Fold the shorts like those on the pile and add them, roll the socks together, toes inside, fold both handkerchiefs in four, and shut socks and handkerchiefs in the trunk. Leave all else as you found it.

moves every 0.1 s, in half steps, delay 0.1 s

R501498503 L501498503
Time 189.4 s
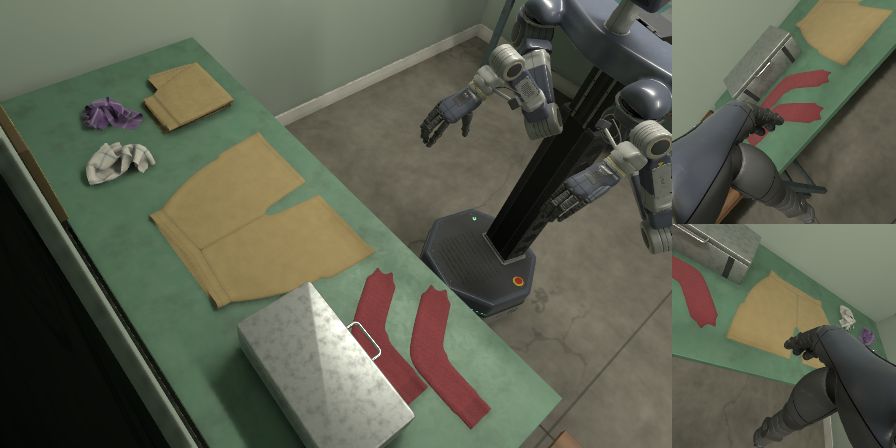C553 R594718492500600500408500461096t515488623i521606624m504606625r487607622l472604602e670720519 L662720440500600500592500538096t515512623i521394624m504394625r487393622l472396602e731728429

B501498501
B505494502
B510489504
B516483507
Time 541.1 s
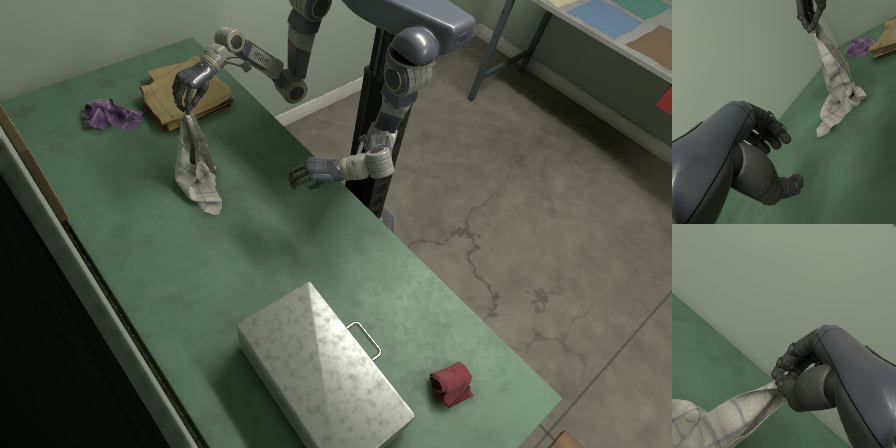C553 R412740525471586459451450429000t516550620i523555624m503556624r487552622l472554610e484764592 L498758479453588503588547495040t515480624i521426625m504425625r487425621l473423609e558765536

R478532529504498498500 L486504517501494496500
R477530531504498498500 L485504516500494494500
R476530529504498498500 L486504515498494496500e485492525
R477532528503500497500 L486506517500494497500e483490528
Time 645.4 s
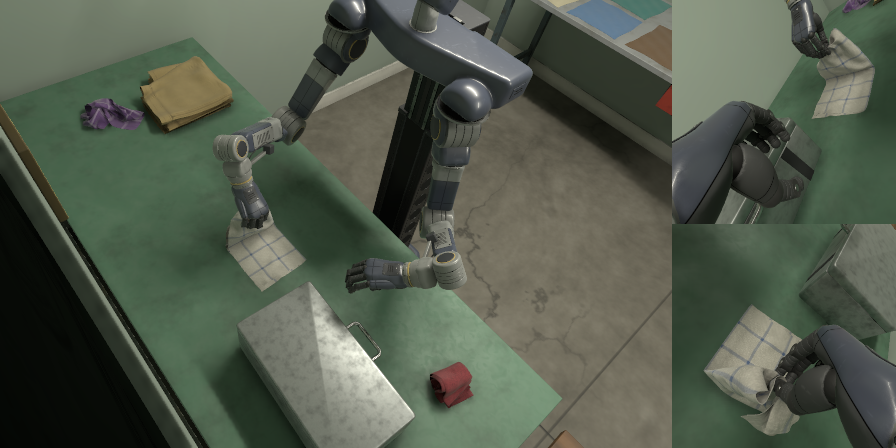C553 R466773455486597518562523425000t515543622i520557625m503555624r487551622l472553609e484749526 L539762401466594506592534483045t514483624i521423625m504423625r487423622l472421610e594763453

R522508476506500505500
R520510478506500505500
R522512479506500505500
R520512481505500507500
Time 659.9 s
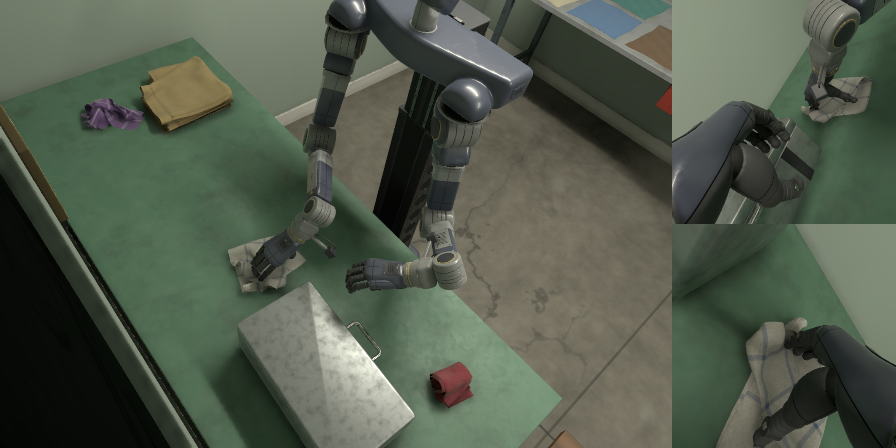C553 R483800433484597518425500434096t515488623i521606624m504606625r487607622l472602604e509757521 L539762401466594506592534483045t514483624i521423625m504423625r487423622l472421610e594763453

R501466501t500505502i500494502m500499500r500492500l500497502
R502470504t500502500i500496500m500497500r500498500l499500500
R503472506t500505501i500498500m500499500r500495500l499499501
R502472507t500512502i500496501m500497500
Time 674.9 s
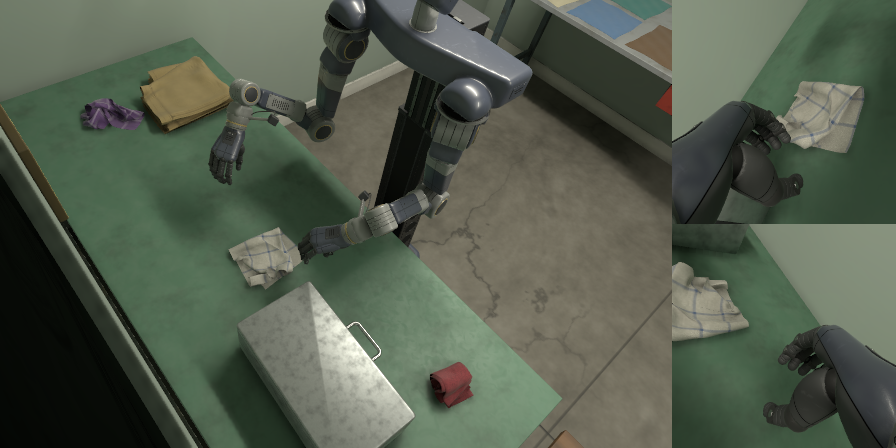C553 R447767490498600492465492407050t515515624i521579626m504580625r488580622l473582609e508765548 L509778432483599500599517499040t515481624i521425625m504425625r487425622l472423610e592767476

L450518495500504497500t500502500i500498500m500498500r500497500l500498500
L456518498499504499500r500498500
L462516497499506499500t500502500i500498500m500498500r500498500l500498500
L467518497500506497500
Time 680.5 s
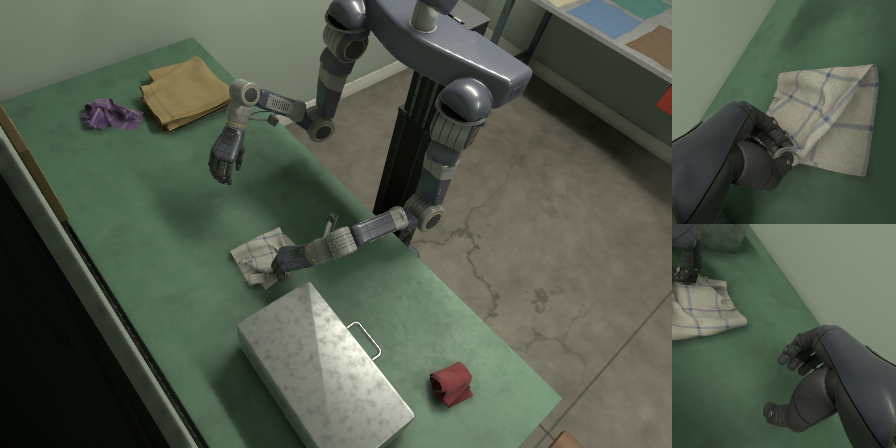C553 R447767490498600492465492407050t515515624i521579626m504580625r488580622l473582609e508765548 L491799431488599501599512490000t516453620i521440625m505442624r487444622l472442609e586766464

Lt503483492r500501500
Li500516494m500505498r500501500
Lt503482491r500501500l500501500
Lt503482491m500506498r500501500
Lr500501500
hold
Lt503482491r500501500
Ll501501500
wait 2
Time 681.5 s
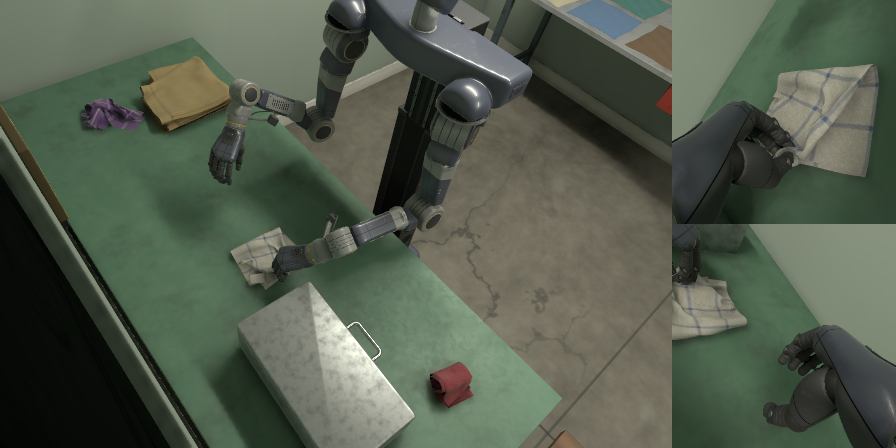C553 R447767490498600492465492407050t515515624i521579626m504580625r488580622l473582609e508765548 L491799431488599501599512490000t516453621i522441625m504443624r487446622l472444609e586766464

R497498500499494501500t500498500i500501500m500501500r500501500l500501500 L500486506500502500500
R491498498499488501500t500497500i500503500m500502500r500503500l500503500 L499472510500504500500i498516494
R489498498499486501500 L498466514501506501500e498496485
R489498498499486501500t500498500i500503500m500502500r500503500l500503500 L498466514501506501500
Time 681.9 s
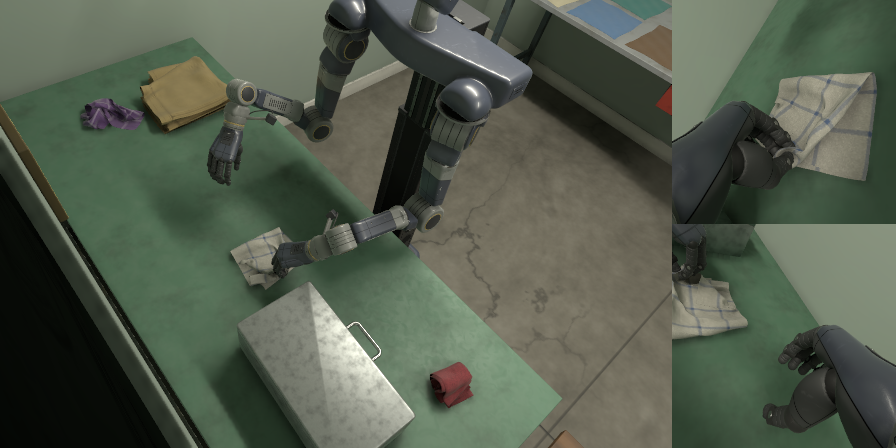C553 R445767490498600491470491405053t515513624i521581626m504581625r488581622l472584609e507764547 L490796432488599501599512488000t516453621i522441625m504443624r487446622l473445609e586766464

R490498499499488501500 L499466513500504500500t503481491
R492498500499488501500t500498500i500502500m500502500r500502500l500502500 L498468517500506500500
R492500500499488501500m500502500 L496468516500506500500m501506497
R491498498497488500500t501498500i500502500m500502500r500502500l500501500 L496468516500506500500t503481490i498517493m501507497r500501500l500501500
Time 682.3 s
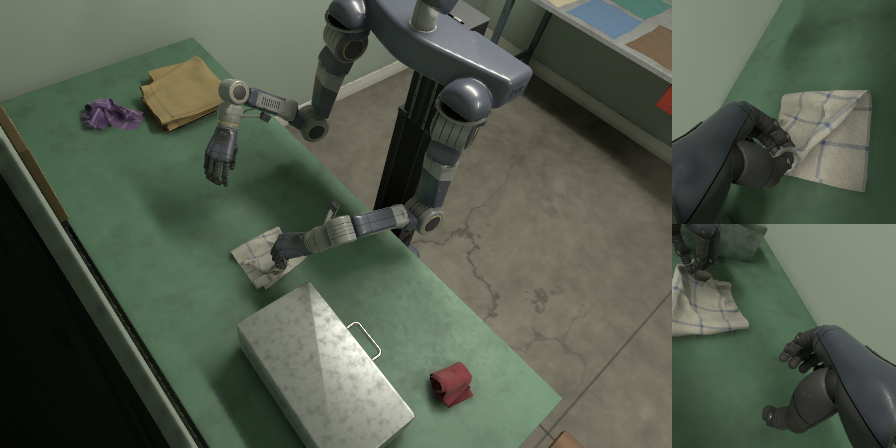C553 R443767489498599490480490403057t514511624i521583626m504583625r488584622l472587609e503763546 L490789435488599502598512484000t516452621i522441626m504443625r487446622l473445609e585765461

R493498499499488499500i500501500 L496468516500506500500
R493498499500488500500t500498500i500501500m500502500l500501500 L498470517501506501500
R493498499499490501500i500501500m500501500 L498470517501506501500
R494500500499490501500t500498500m500502500r500501500 L497470519500508500500
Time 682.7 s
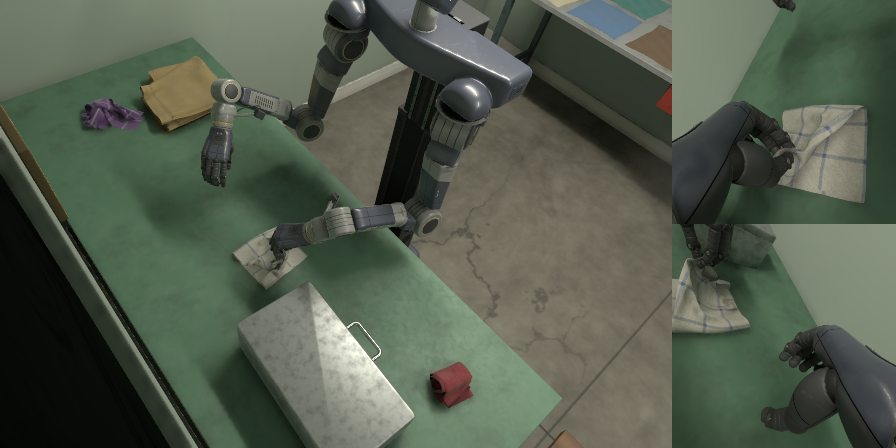C553 R441767489499599489489489401061t515509624i521585626m504585625r488585622l472588609e499762545 L489782439488599503597513480000t515452621i522441626m504443625r487447622l473446609e584765459

R493500502499490501500i500501500m500501500l500501500 L497472521500508500500
R494498500499490499500i500502500m500501500r500502500 L497472521501508501500
R496498502499490499500t500499500m500501500 L495470520501508501500
R494498500499490501500t500498500r500502500l501501500 L495472520500508500500
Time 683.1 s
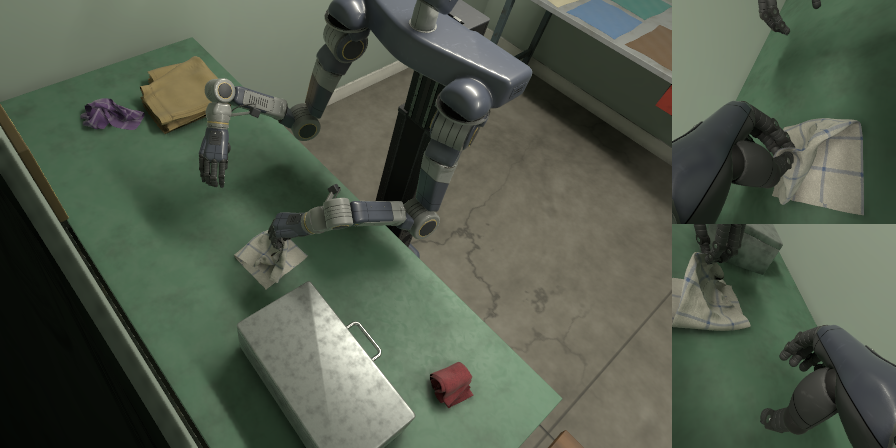C553 R439767489500599488496488401064t515508624i521586626m504586625r488587622l472589609e497761544 L487776443488599504596513474000t515452621i522441626m505443625r487447622l473446609e582764456

R496498499499490501500m500501500 L497472521500506500500
R497500500500490500500i500501500m500502500l500501500 L497472521501506501500
R496500502500490500500 L495472520500508503500
R494498500497490500500t500499500i500502500r500501500l500501500 L495470520499508501500
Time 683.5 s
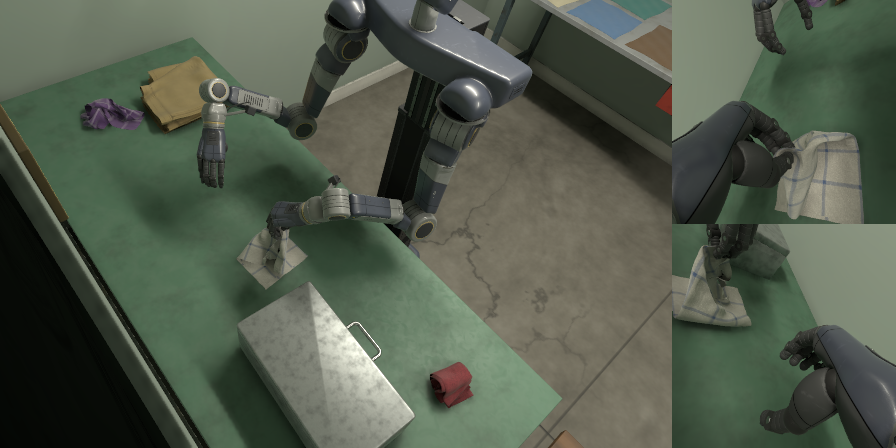C553 R438767489500599488504488401067t515506624i521587626m504588625r487588622l472590609e494760543 L486770448487599505594514469000t515452621i522441626m505443625r487447622l473446609e579763454

R496498499497490500500 L495470520500508500500
R497498497500490500500t500498500m500501500r500502500l500502499 L495472520501508501500
R496498496500490500500i500501500 L497472519501508501500
R496498496497490500500t500498500i500502500m500502500r500502500 L495470517500508500500
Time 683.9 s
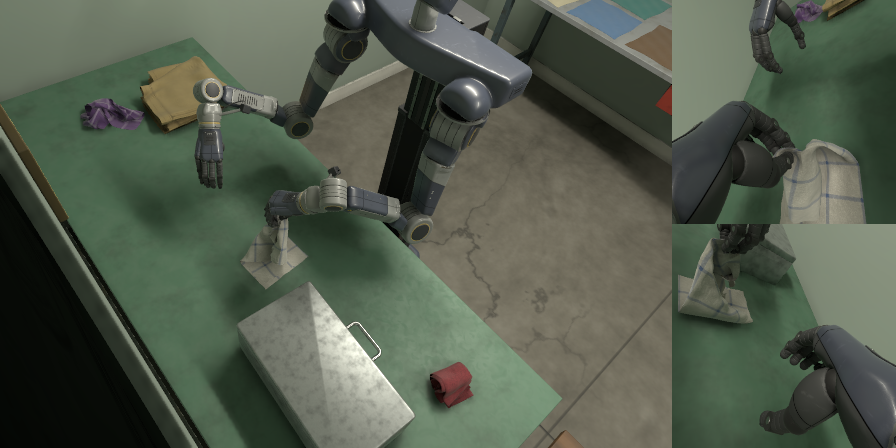C553 R436767488501599487512487402069t515505624i521589626m504589625r487590622l473590609e491758543 L485764452487599506592514463000t515452621i522441626m505443625r487447622l473446609e576761450

R497498497497490500500 L495470517500508500500
R497498497497490500500t500498500i500502500m500502500r500502500l499504498 L495470517501508501500
R496500496499488499500 L495470517502508504500
R496498496500488500500t500498500i500501500m500502500r500502500l499505498 L495470517500508503500
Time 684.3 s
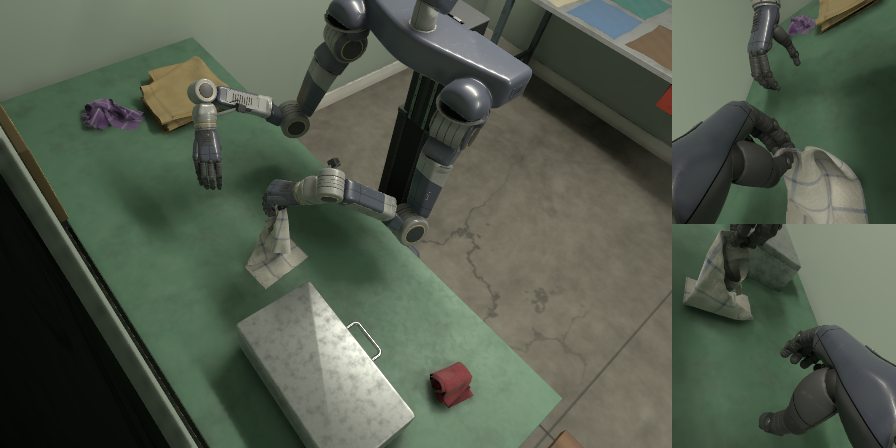C553 R435767487503599485519485403073t515503625i521591626m504591625r487592622l473589609e488757542 L483757455487599507589515458000t515452621i522441626m505443625r487447622l473446609e572759447

R496498496499488501500i500501500 L494470516501508501500
R494498495497488500500t500498500i500502500m500502500r500502500l499505498 L494468516501508501500
R494498495499488499500 L495468514501508501500
R496498496499488499500t500498500i500502500m500502500l500505498 L495470514501510501500
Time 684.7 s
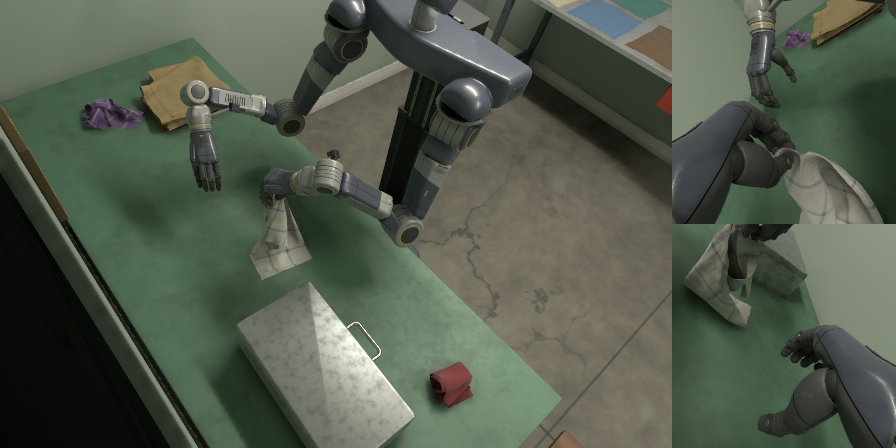C553 R433767486505599484528484406077t515501625i521593626m504593625r487594622l473591609e484754541 L481751459486599508586516452000t515452621i522441626m505443625r487447622l473446609e567756444

R496498496497488500500 L495470514500510503500
R496500496499490501500 L495470514500508503500
R497498497500494500500l499503499 L499480510
R501498499500498500500
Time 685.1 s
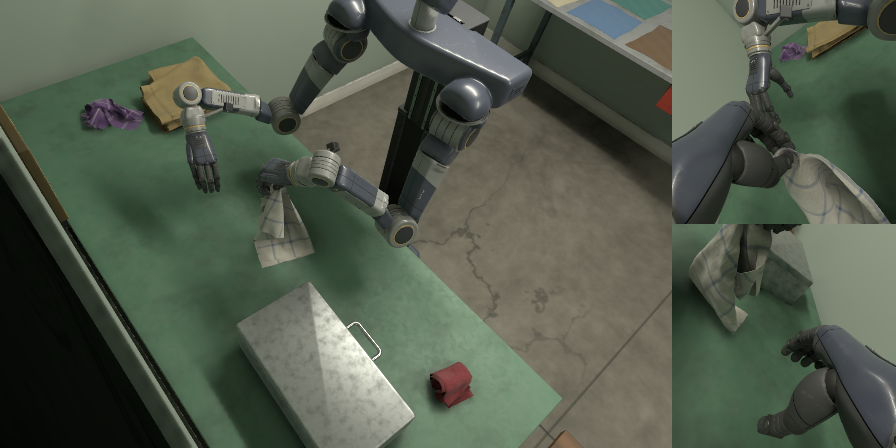C553 R432767485506598484536483408080t515499624i521594626m504594625r487594622l473593608e481752540 L480745462485598510583518447000t515452621i522441626m505443625r487447622l473446609e562753441

hold
hold
hold
hold
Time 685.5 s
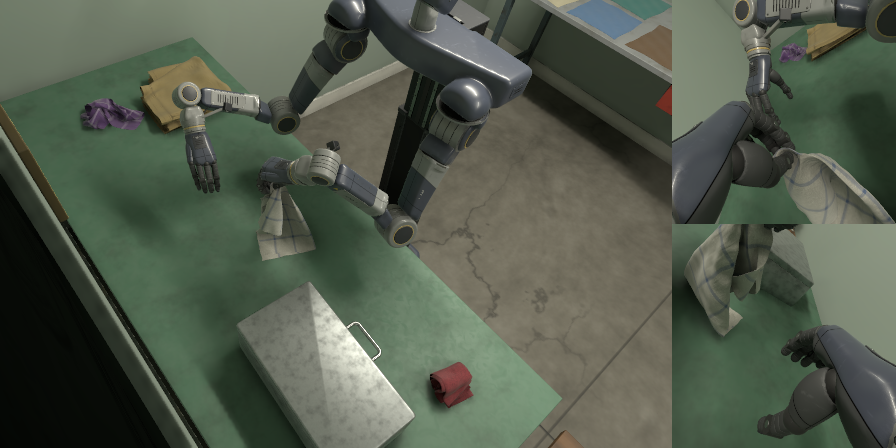C553 R432767485506598484536483408080t515499624i521594626m504594625r487594622l472595607e481752540 L480745462485598510583518447000t515452621i522441626m505443625r487447622l473446609e562753441

hold
L503500500
hold
L503500500
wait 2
R503502500494498497500 L504494501500510500500
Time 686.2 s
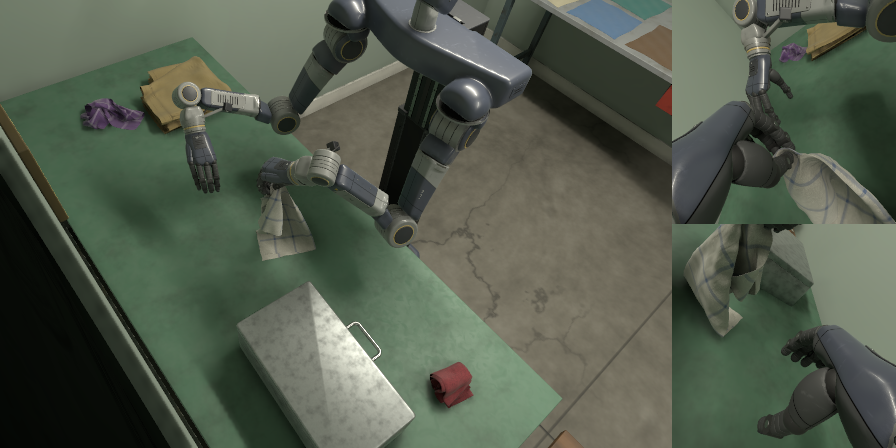C553 R432767485506598484536483408080t515499624i521594626m504594625r487594622l472595607e481752540 L480745462485598510583518447000t515452621i522441626m505443625r487447622l473446609e562753441

R503504500487494493500 L506490503499520499500
R503504500486494492500 L504488504499522499500
R504504498486494492500 L506488505500522500500
R506504500486494492500 L506488505500522500500
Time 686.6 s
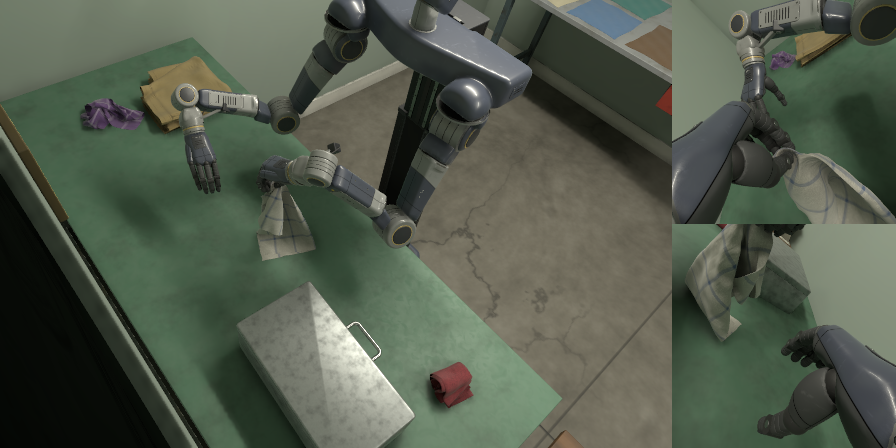C553 R432768484510597477538475411080t515499624i521594626m504594625r487594622l472595607e481752540 L480743462487599511577517438000t515452621i522441626m505443625r487447622l473446609e560751439

R506504500486494492500 L506488503499522499500
R504504498486494492500 L506488503499522499500
R504504498486494492500 L506490503500522500500
R504504498487494493500 L504490504500522500500
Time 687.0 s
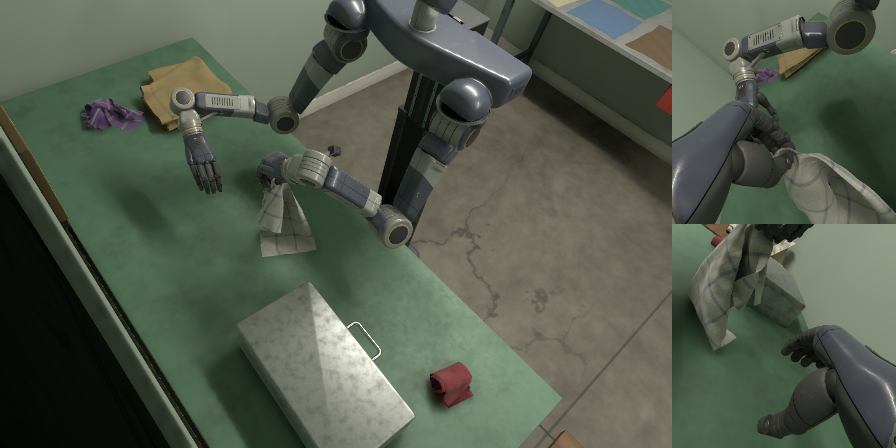C553 R433769483518593467540462417080t515499624i521594626m504594625r487594622l472595607e480751540 L481741463490599512565516426000t515452621i522441626m505443625r487447622l473446609e556747436

R503506500487494493500 L504488504500522500500
R503506500486492492500 L507488504500522500500
R504506498486492492500 L507488504499522499500
R506504497486494492500 L506488505499522499500
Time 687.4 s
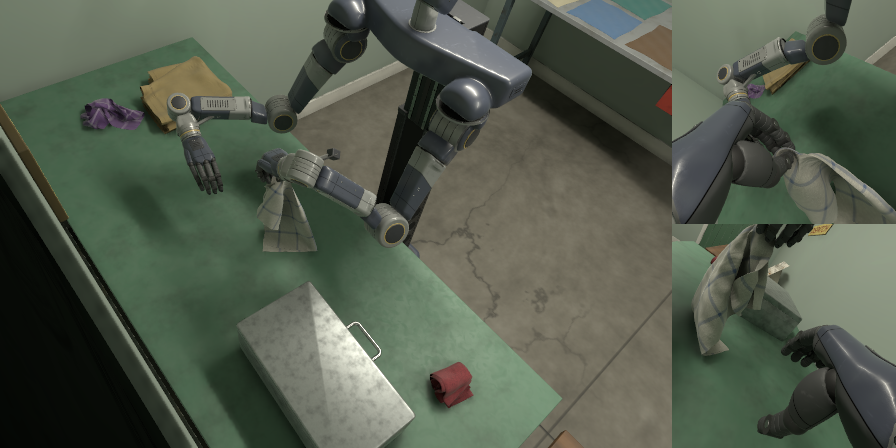C553 R434770483525587458542452423080t515499624i521594626m504594625r487594622l472595607e479750540 L482739464492599514552516416000t515452621i522441626m505443625r487447622l473446609e553744434

R504504498486494492500 L504488504500520500500e487478485
R504506498487494493500 L506490503500520500500e491474478
R504506498487494493500 L506490503497522500500e492470473
R504506498486494492500 L507488504497522500500e490466475
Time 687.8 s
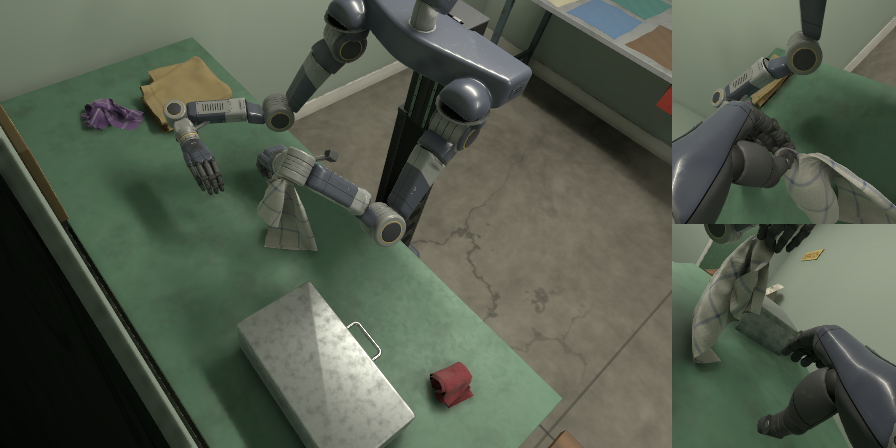C553 R434772482532581451542441431080t515499624i521594626m504594625r487594622l472595607e477749540 L483737465495599514538515409000t515452621i522441626m505443625r487447622l473446609e550739431

R504504498487494493500 L506488503500520500500e492468476
R506502500491496498500 L503492503501512499500e495478485
hold
hold
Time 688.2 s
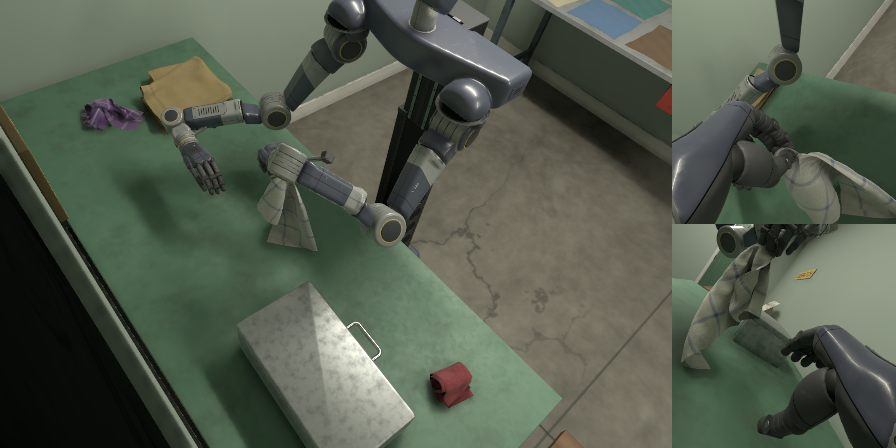C553 R435773481538574445542433439080t515499624i521594626m504594625r487594622l472595607e475747540 L483735465497599514525514404000t515452621i522441626m504443625r487447622l473446609e549733426

R503498500 L504500501
hold
hold
hold
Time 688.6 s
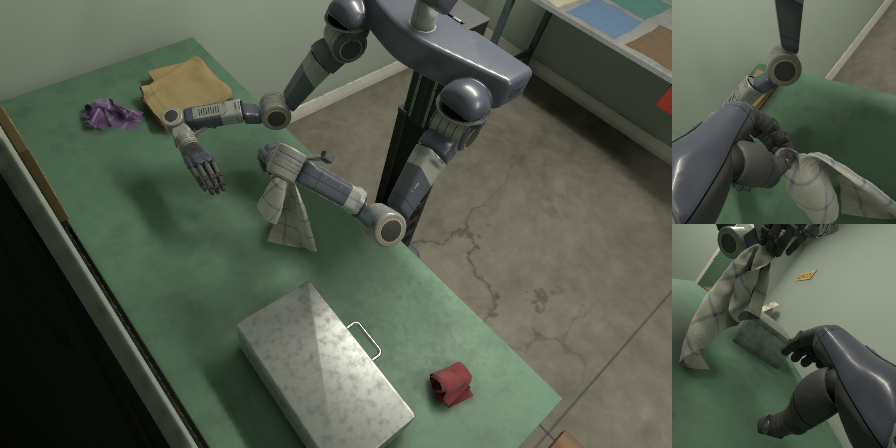C553 R435773481538574445542433439080t515499624i521594626m504594625r487594622l472595607e475747540 L484735465497599514525514404000t515452621i522441626m504443625r487447622l473446609e549733426

hold
hold
R511486500501500501500t500501500m500498500r500499500l500499500
R520474496504498501500t500503500i500499500m500499500r500497500l500498501
R522470493504498501500t501513501i499495501m500496500l500498501
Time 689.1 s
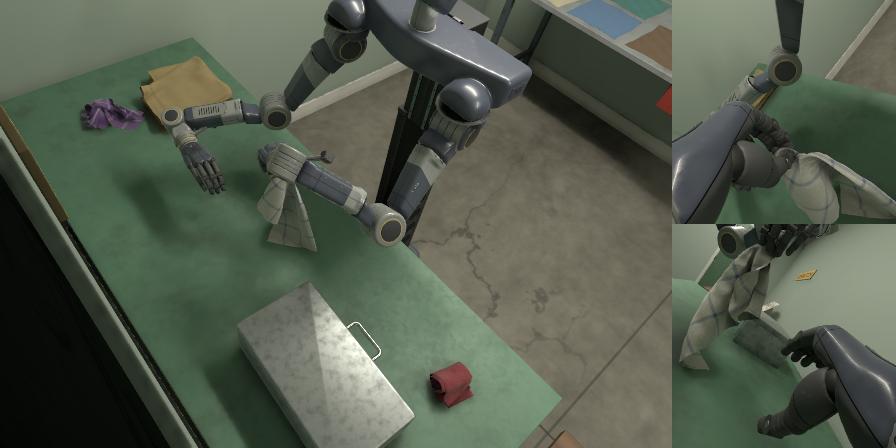C553 R435772481537575445543434438080t515499624i521594626m504594625r487594622l472595607e476748540 L483735465497599514525514404000t515452621i522441626m504443625r487447622l473446609e549733426

R521470495503498503500t500504500i500496500m500496500r500497500l500497501
R521472495504498504500
R521472495504498504500t500499499m500497500r500497500l500497501e507506501 L503498500499500501500
R522472496503498503500t500499500i500502500m501500500e503506508
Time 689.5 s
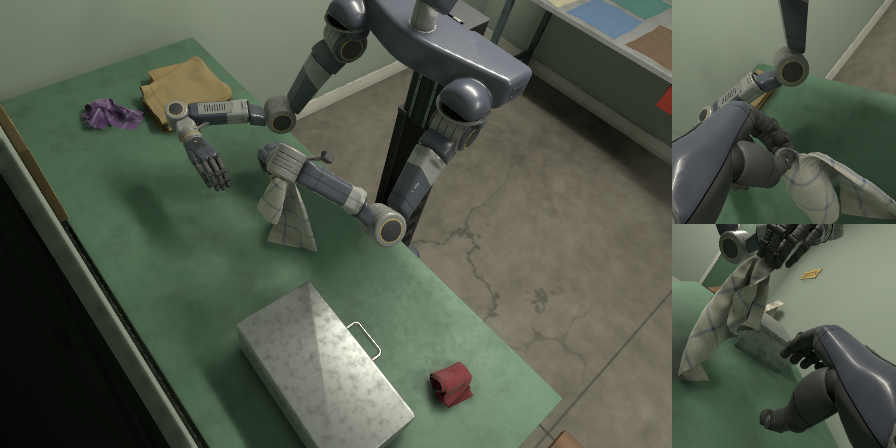C553 R440766480537577448545437437069t515506625i521590626m504590625r487591622l472591608e479750538 L484735465497599514525514404000t515452621i522441626m504443625r487447622l473446609e549733426

R521470498504498501500t500506500i500498500m500498500r500497500l500498501e500504511
R521472495506496503500t500502500m500497500e498502511
R521472495t500503500m500496500r500497500l500497500e496500513
R521470495503498503500i500497500m500497500e496500516
